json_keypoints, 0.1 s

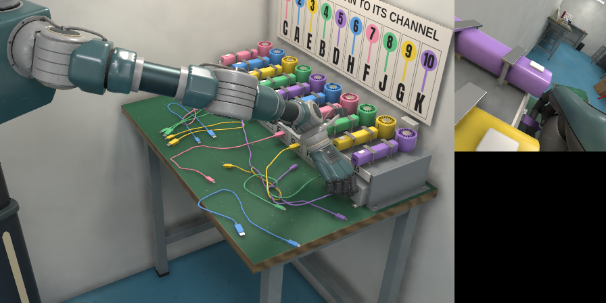R 567 -549 24, 15 -14 -98, -34 -94 8, 3, tips 16 34 106, 18 59 108, 7 45 62, -11 44 56, -22 42 51. Base. Camera -484 -1046 892, 64 54 -55, 65 -76 0
{"arm": {"points": [548.2, -533.0, 141.8, 570.8, -538.5, 23.5, 562.8, -560.1, 25.2], "thumb": [15.6, 34.2, 105.7], "index": [18.2, 59.3, 107.7], "middle": [6.5, 45.4, 62.4], "ring": [-10.6, 43.7, 55.9], "little": [-22.4, 42.5, 50.9]}, "base": [0.0, 0.0, 0.000]}

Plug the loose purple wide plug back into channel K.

{"arm": {"points": [555.2, -539.4, 143.1, 578.8, -541.8, 25.0, 571.9, -560.6, 25.7], "thumb": [20.1, 54.2, 93.9], "index": [22.2, 40.3, 95.7], "middle": [6.5, 45.5, 62.4], "ring": [-10.8, 43.8, 55.8], "little": [-22.1, 42.4, 50.9]}}
